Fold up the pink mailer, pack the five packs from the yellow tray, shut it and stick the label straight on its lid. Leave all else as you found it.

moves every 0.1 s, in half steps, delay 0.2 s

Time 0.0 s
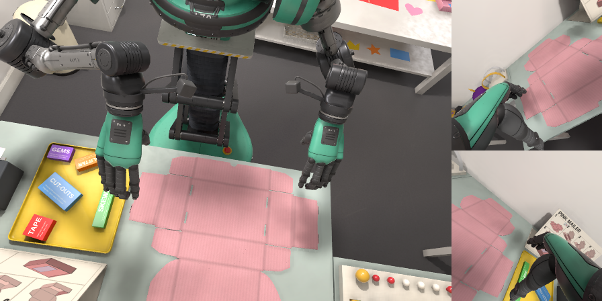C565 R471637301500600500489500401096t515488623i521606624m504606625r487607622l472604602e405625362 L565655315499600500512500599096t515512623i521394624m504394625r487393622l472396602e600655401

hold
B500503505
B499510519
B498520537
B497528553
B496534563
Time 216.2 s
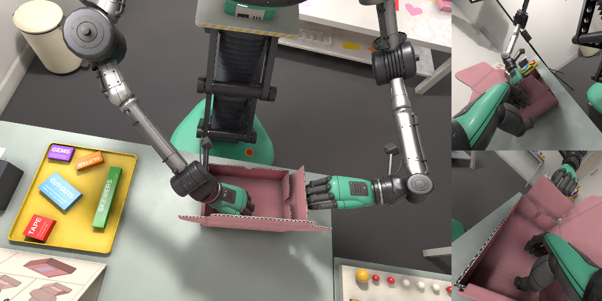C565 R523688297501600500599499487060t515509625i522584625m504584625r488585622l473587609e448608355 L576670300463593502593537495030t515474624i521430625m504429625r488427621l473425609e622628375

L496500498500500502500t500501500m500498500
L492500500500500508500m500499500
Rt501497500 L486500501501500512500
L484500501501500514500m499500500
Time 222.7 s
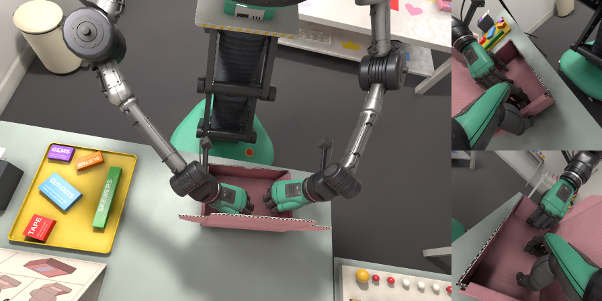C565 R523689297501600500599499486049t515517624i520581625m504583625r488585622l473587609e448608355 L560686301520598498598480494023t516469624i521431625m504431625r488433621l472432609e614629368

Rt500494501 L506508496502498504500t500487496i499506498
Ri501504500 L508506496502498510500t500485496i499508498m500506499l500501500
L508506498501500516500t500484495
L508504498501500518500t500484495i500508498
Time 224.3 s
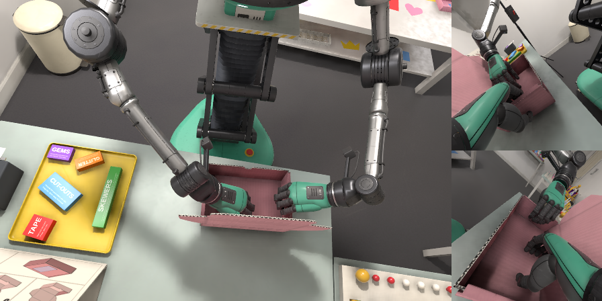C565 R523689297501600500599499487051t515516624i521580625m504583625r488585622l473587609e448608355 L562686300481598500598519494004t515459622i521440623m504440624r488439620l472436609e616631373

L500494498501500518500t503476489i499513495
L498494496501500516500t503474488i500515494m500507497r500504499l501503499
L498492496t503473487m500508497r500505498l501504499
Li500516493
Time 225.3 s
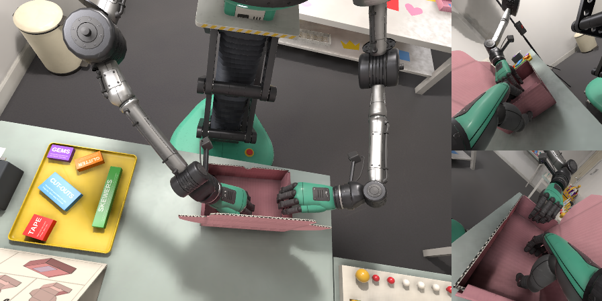C565 R523689297501600500599499487051t515516623i521580625m504583625r488585622l473587609e448608355 L562686301467595502594533494004t515459622i520441624m504440624r488440621l472436609e614632373

Lt499500499i500498500m500498500r500498500l500498500
Lt499500499i500498500m500497500r500497500l500497500
Lt499506500i500495500m500495500r500495500l500494500
Lt500509501i500495501l500496500
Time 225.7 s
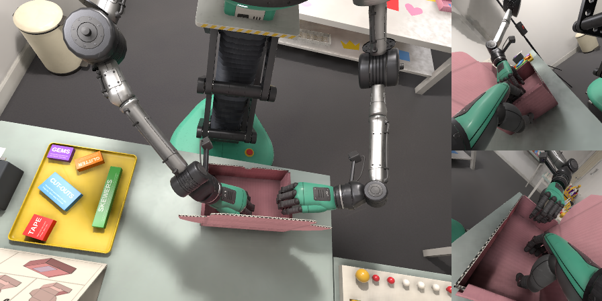C565 R523689297501600500599499487051t515516623i521580625m504583625r488585622l473587609e448608355 L562685300466594501594534494010t515463623i521438624m504439625r488438621l473435609e614632374

Lt500509502m500497501r500497500
hold
hold
L500500498m500499500
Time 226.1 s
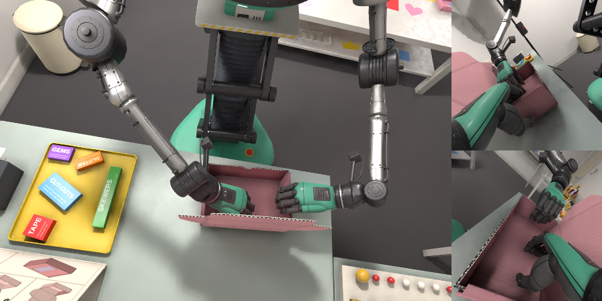C565 R523689297501600500599499487051t515516623i521580625m504583625r488585622l473587609e448608355 L562685300466594501594534494022t515471624i521433625m504434625r488433621l473430609e614632374

R494514504 L500498498
R496496504 L498486498500500492500
R498470502500502502500 L498472500499500484500
R498434500500502500500 L496460500499500476500
R492410500t500498500i500501500e466452496 L496454502499498474500
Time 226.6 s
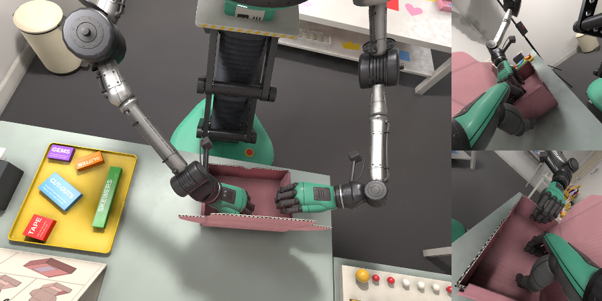C565 R523688297500600501599500487055t515513624i521582625m504584625r488585622l473587609e447608355 L562684300468595501595532494026t515474625i521433625m504433625r488433621l473430609e615632374

R486406503500504500500e460448498 L496452502499498474500
R484412507500508500500e458452504 L496454500499500474500
R481444513500518500500 L498460500499500474500
R477474517500528500500 L500462500499500476500
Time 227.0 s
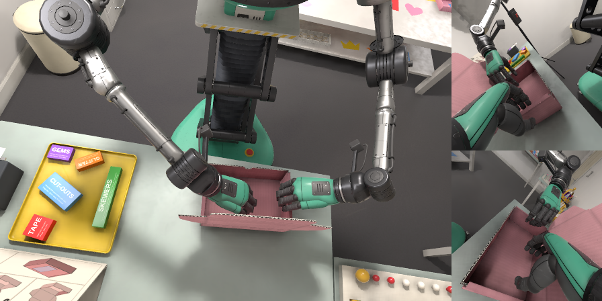C565 R522673297500600500599500485059t515509624i521584625m504584625r488585622l473587609e441599354 L562676300485599500599515495026t515474625i521433625m504432625r488433621l473430609e619629373

R473496525500534498500 L508476506501500478500
R471496527500538498500 L514486507499500480500
R471496529500540498500 L514504507499500484500
R473496529500540498500 L510514505499500488500
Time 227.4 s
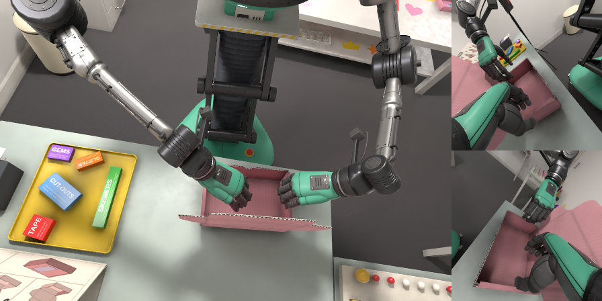C565 R517665301500600499595500468060t515509624i521584625m504584625r488585622l473587609e431593358 L563668300502600499600498495026t515474625i521433625m504432625r488433621l473430609e621626370

R473496527500540498500 L504520502
R471498529500540500500 L500522500
R471498529500540500500 L496520500
R471496527498540500500 L498518502
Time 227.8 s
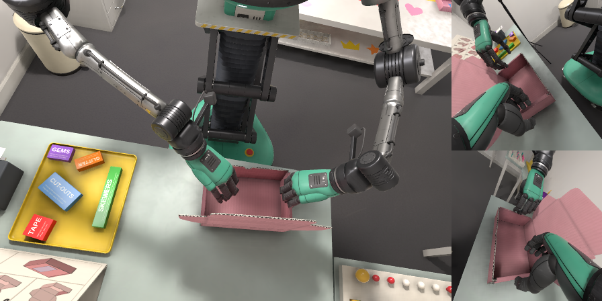C565 R511664307501600499582498443060t515509624i521584625m504584625r488585622l473587609e423592365 L565670301511599499599489495026t515474625i521433625m504432625r488433621l473430609e622625370

R471496525498540498500 L500518502i500497502
R471498525498540498500 Li500495502m501498501
R471498525500540500500e481506529 Li500494502m501497501
R473498525500540500500e483504525 Li500492502m500496502
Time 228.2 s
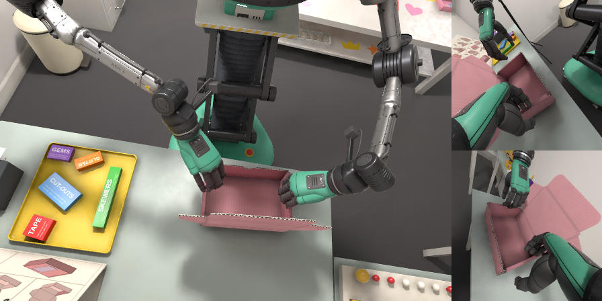C565 R505663313502600497562497422060t515509624i521584625m504584625r488585622l473587609e417594373 L564672301510599499599490495023t515474625i521437624m504435624r488433621l473430609e621626370

R473498527500540500500 Li500491503m500496502
R473498525500540500500 Li500490503m500496502
R477498519500532500500 Lm500496502
R485498513500524500500 Li500489502
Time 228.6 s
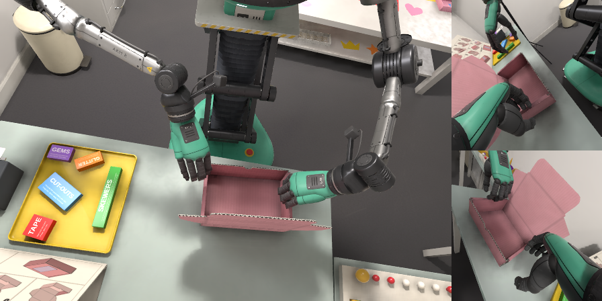C565 R500663319502600496538495407060t515509624i521584625m504584625r488585622l473587609e414596379 L564672301510600499599490495023t515474625i521437624m504434625r488433621l473430609e621626370

R492500506 Lm500496501
Li500488502
Li500488502
Li500487502
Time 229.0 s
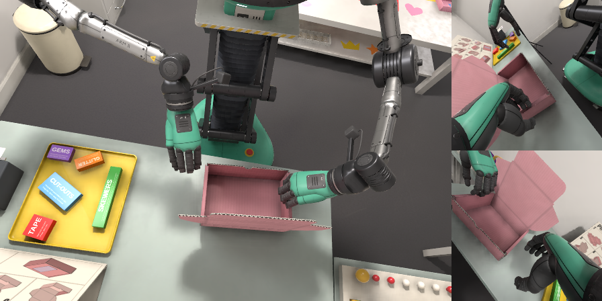C565 R496662322501600495520495402060t515509624i521584625m504584625r488585622l473587609e413597382 L564672301510600499599490495024t515474625i521436625m504433625r488433621l473430609e621626370

hold
Li500487502m499497502
Li500486502
R500502496
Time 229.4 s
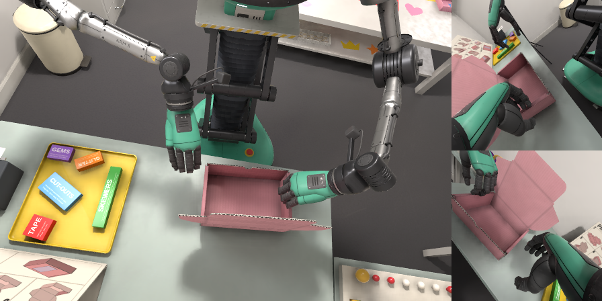C565 R496662322501600495521495402060t515509624i521584625m504584625r488585622l473587609e413597382 L565672301510600499599490495025t515474625i521435625m504432625r488433621l473430609e621626370

Li501485502
hold
Li501485502
Li501485503
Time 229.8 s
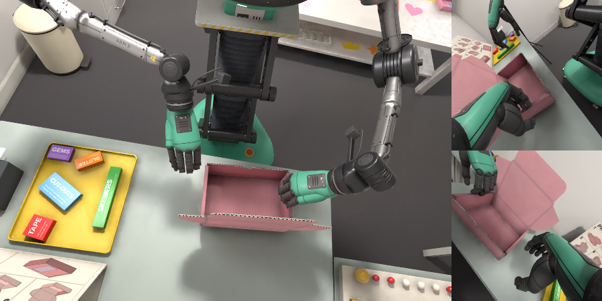C565 R496663322501600495521495402060t515509624i521584625m504584625r488585622l473587609e413597382 L565672301510600499599490495025t515474625i521435625m504432625r488433621l473430609e621626370

Li501484503
hold
Li501484502m500498501
hold
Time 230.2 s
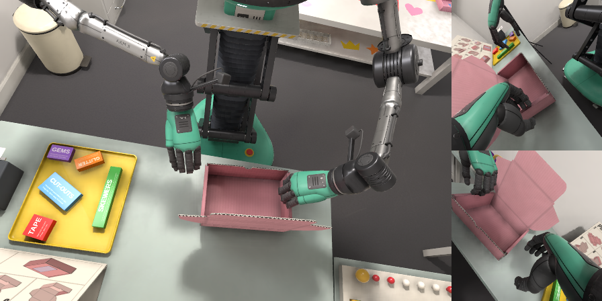C565 R496663322501600495521495402060t515509624i521584625m504584625r488585622l473587609e413597382 L565672301510600498599490495026t515474625i521434625m504432626r488433621l473430609e621626370

L500504502m500499501
L502488502i501484501
L508472502500496500500i500497500
L518464503498490502500i499510499m500500499
L533472510498482506500i499513499m500502499
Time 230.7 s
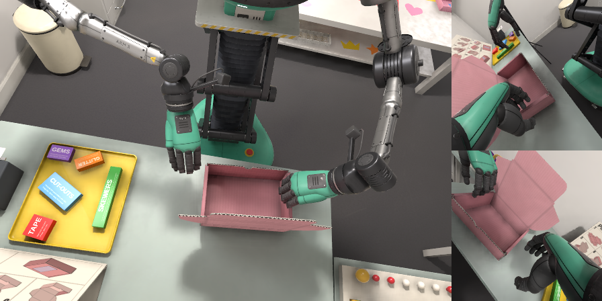C565 R496663322501600495521495402060t515509624i521584625m504584625r488585622l473587609e413597382 L565671302510599499599490494033t515474625i522420627m504431627r488433621l473430609e621626370

L545484512496474508500
L553492513497468510500i500504499
L555496513497466512500
L555496513497466512500
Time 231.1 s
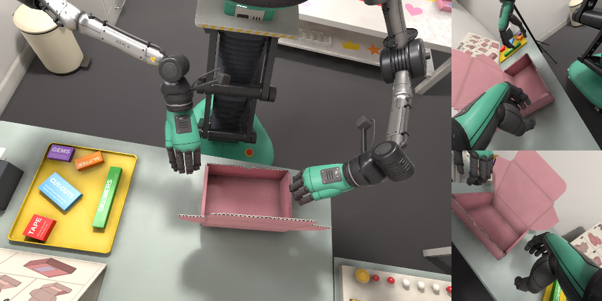C565 R496663322501600495521495402060t515509624i521584625m504584625r488585622l473587609e413597382 L571665303507600499600493506027t515474625i521431626m504432626r488433621l473430609e627624376

L555494513497468512500
L555494515497468512500
L555494515497466512500e535480562
L555494515497466510500
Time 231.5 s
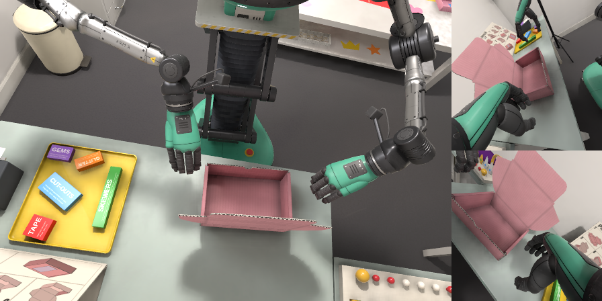C565 R496663322501600495521495402060t515509624i521584625m504584625r488585622l473587609e413597382 L582664305499600497595502530026t515474625i521433625m504433626r488433621l473430609e636623388

L555492513497468510500
L545496512498474508500
L532498508498480506500
L518500505
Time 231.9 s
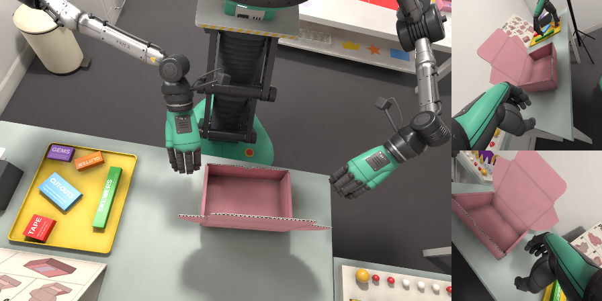C565 R496663322501600495521495402060t515509624i521584625m504584625r488585622l473587609e413597382 L593663308492599493585511551026t515474625i521432625m504433626r488433621l473430609e642619401

L506500502500496502500
hold
hold
hold
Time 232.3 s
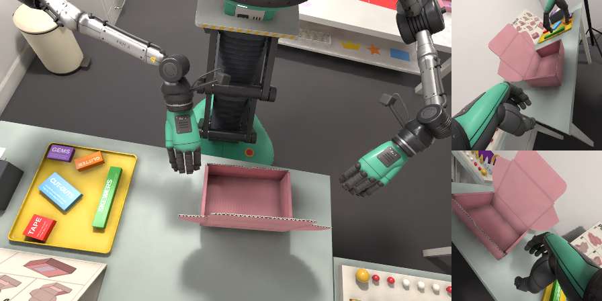C565 R496663322501600495521495402060t515509624i521584625m504584625r488585622l473587609e413597382 L597662309489599491580514559026t515474625i521432625m504433626r488433621l473430609e643619406

hold
L500498502
L500498504
hold
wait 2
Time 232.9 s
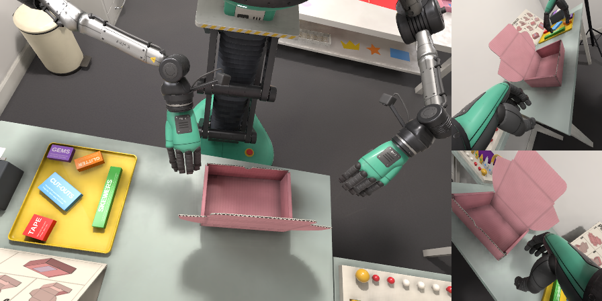C565 R496663322501600495521495402060t515509624i521584625m504584625r488585622l473587609e413597382 L597662309489599491579514559026t515474625i521432625m504433626r488433621l473430609e643619406

E495500
E475502
E449503
E430505
E433505
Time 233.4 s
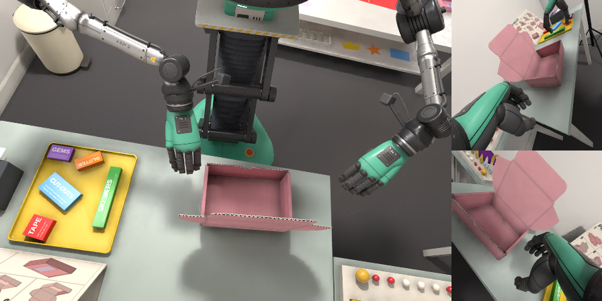C565 R496663322501600495521495402060t515509624i521584625m504584625r488585622l473587609e413597382 L597662309489599491579514559026t515474625i521432625m504433626r488433621l473430609e643619406

E455503
hold
hold
hold
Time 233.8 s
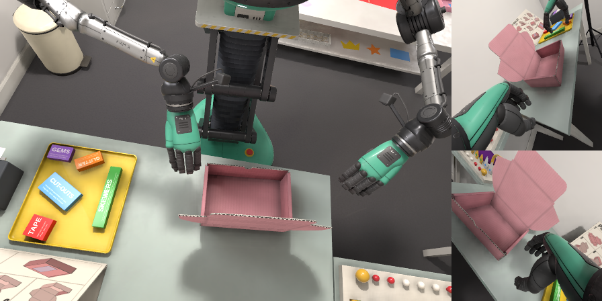C565 R496663322501600495521495402060t515509624i521584625m504584625r488585622l473587609e413597382 L597662309489599491579514559026t515474625i521432625m504433626r488433621l473430609e643619406

hold
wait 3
Re502518512
Re502536523
R501500502e504546528
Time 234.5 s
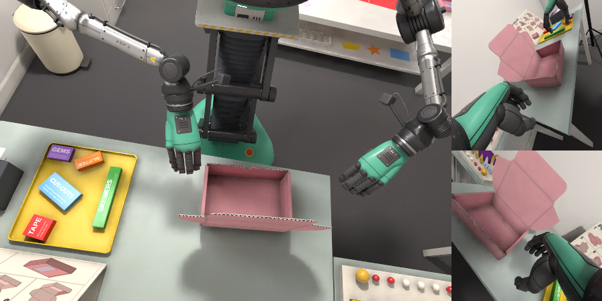C565 R496663322501600495521495402060t515509624i521584625m504584625r488585622l473587609e413597382 L597662309489599491579514559026t515474625i521432625m504433626r488433621l473430609e643619406

Re507546529
Re509544531
Re512546532
Re515548533
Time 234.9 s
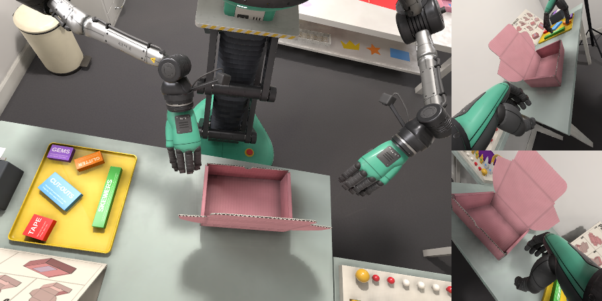C565 R496663322501600496521496402060t515509624i521584625m504584625r488585622l473587609e414605387 L597662310489599491579514559026t515474625i521432625m504433626r488433621l473430609e643619406

Re520550535
R500500500e522550536
Re527552539
Re534554539
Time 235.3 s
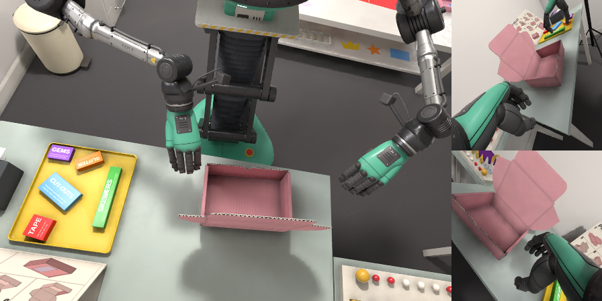C565 R496662322501600496521495402060t515509624i521584625m504584625r488585622l473587609e417614393 L597662309489599491579514559026t515474625i521432625m504433626r488433621l473430609e643619406

Re539554541
R498502501e534544534
Re520522518
hold
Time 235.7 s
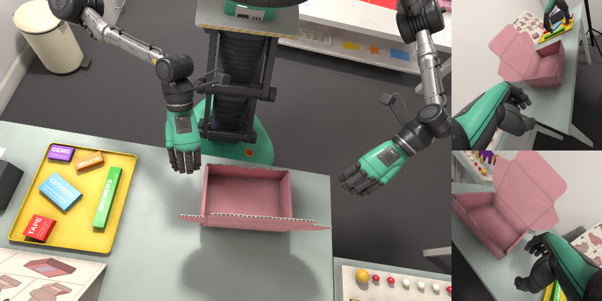C565 R496663322501600495521495402060t515509624i521584625m504584625r488585622l473587609e424625401 L597662309489599491579514559026t515474625i521432625m504433626r488433621l473430609e643619406

R500498500
hold
hold
R500508500e508516505 L500506500e500506500
R500524500e519542512 L500522500e500522500
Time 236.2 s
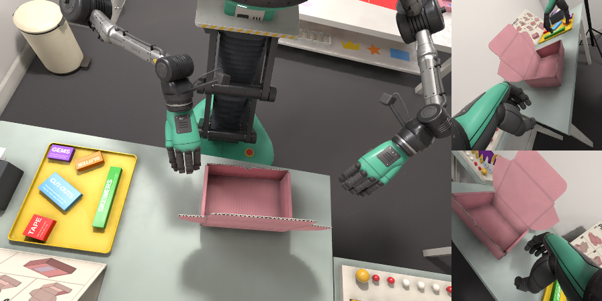C565 R496663322501600495521495402060t515509624i521584625m504584625r488585622l473587609e426628404 L597662309489599491579514559026t515474625i521432625m504433626r488433621l473430609e643619406

R501540502502500499500e525564516 L500540500e500538500
R503542501e525570516 L500542500e500544500
R502530499e525560514 L500532500e502536499
R500514500e525540514 Le500520500
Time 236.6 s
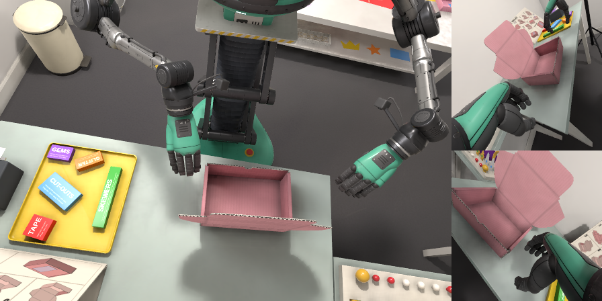C565 R496669322502600496520496402060t515509624i521584625m504584625r488585622l473587609e429635406 L597668310489599491579514559026t515474625i521432625m504433626r488433621l473430609e643623406

Re517518511
L500496500
R498500501
hold
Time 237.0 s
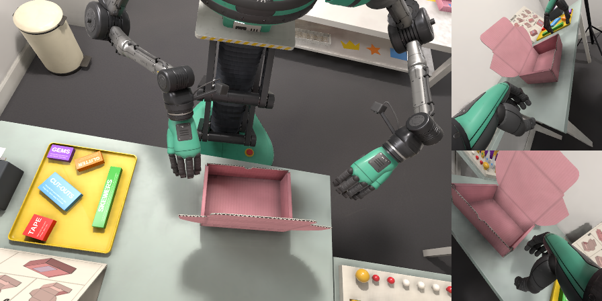C565 R496671322502600496521495402060t515509624i521584625m504584625r488585622l473587609e433644409 L597670310489599491579514559026t515474625i521432625m504433626r488433621l473430609e643627406

hold
Rt500499501i500503501m500501501
Rt500493501i501509501m500506501r500491499l500496501
Rt500486500i502516500m501513501r501467483l503476497
Rt500482499i503516499m502518500r502456458l507455479
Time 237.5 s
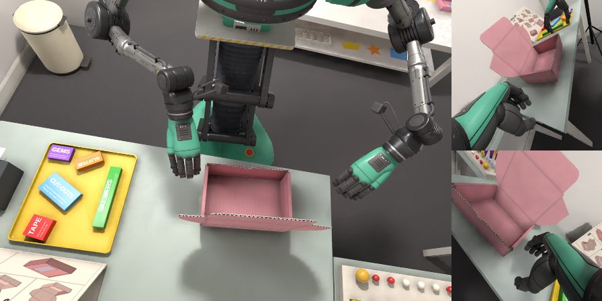C565 R496671322502600496521496402061t515509624i521585626m504584625r488585622l473587609e433644409 L597671309489599491579514559026t515474625i521432625m504433626r488433621l473430609e643627406

Rt500485498m502516499r502469451l506459457
Ri501506498r502488466l504479457
Ri500502499r501499487l501496475
Rl500501490
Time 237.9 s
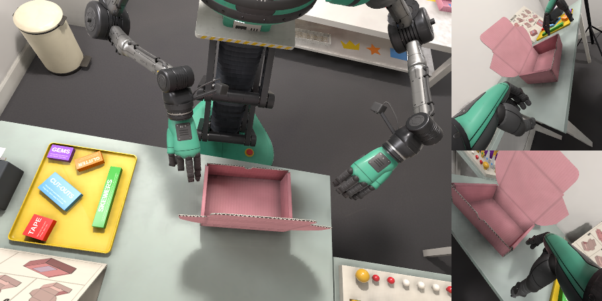C565 R496671322501600496520495402096t515490624i524604625m506602626r489541583l479542588e433644409 L597671309489599491579514559026t515474625i521432625m504433626r488433621l473430609e643627406

Rt500502501i500496501m500498500r500501496l500501495
R493496492500506500500t500507501i500491501m500492500
R483492483501516502500t500512501m500489500
R469486469503526501500t500508501i500494500m500494500
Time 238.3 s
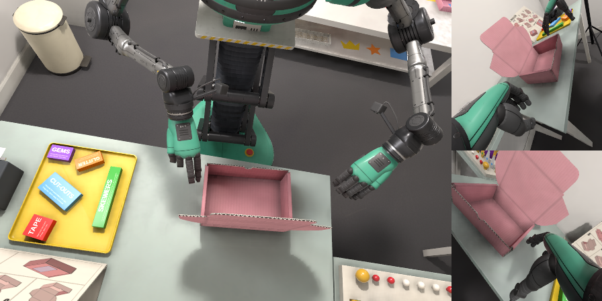C565 R496671322501600496521495402096t515488623i524605624m506606625r490540569l479539561e433644409 L597671309489599491579514559026t515474625i521432625m504433626r488433621l473430609e643627406

R459480460503534501500
R452478452504540500500t500514501i500492501m500493500r500500498l500500499
R447478451504544500500t500501500i500499500m500498500r499500500l500500501
R427480455503542501500
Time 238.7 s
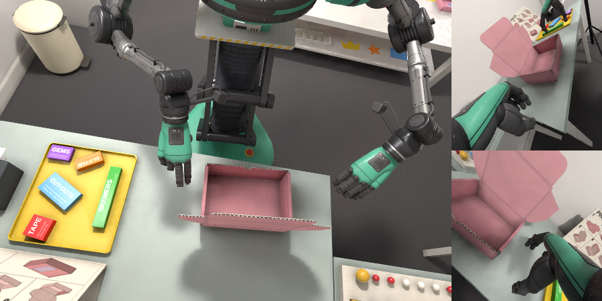C565 R490669316500600497504497400083t515498624i524595625m506597625r490540566l479539559e436645405 L597671309489599491579514559026t515474625i521432625m504433626r488433621l473430609e643627406

R405484463503538501500r500500501l500500501
R388492474500532500500
R379498486500526500500
R375502492501520502500
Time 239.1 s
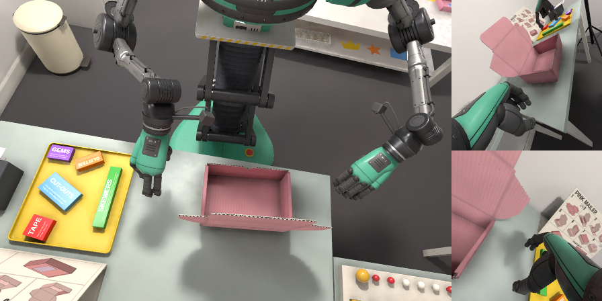C565 R475665307500600500475500403079t515500625i524594625m506594625r490540566l479539560e439646400 L597671309489599491579514559026t515474625i521432625m504433626r488433621l473430609e643627406

R376502494501518502500
R375502492498518501500e464476522
R376502493498520501500
R376502493498520501500
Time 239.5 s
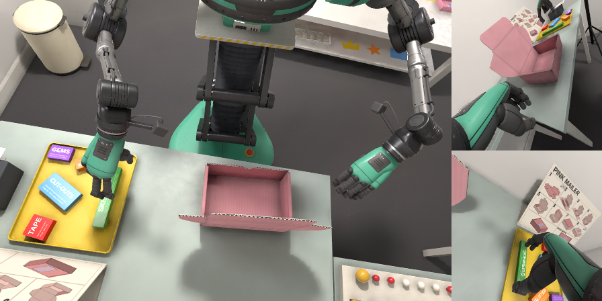C565 R450665305500600500460500408080t515499624i524594625m506594625r490540566l479539560e432643404 L597671309489599491579514559026t515474625i521432625m504433626r488433621l473430609e643627406

R378504493500518500500
R386514494501516502500
R400528495501516502500
R432540496
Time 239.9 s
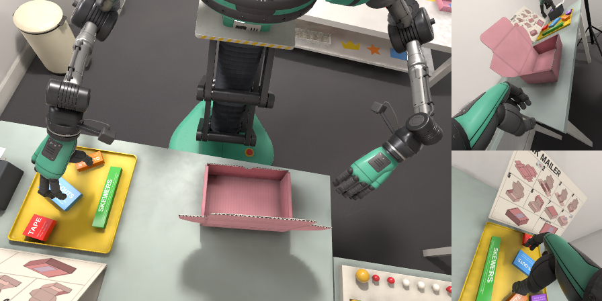C565 R425666303500600500448500415080t515499624i524594625m506594625r490540566l479539560e427638407 L597671309489599491579514559026t515474625i521432625m504433626r488433621l473430609e643627406

R465544498498506501500
R492534501
hold
hold
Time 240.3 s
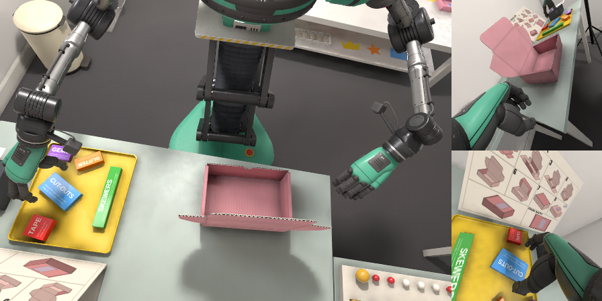C565 R410673302500600500442500419080t515499624i524594625m506594625r490540566l479539560e426638407 L597671309489599491579514559026t515474625i521432625m504433626r488433621l473430609e643627406

hold
R500500500
hold
hold
R498498501
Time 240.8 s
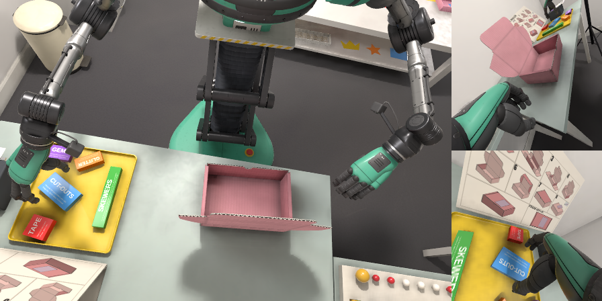C565 R410675303500600500441500419080t515499624i524594625m506594625r490540566l479539560e426638408 L597671309489599491579514559026t515474625i521432625m504433626r488433621l473430609e643627406

hold
R501498502
hold
hold
R504518499
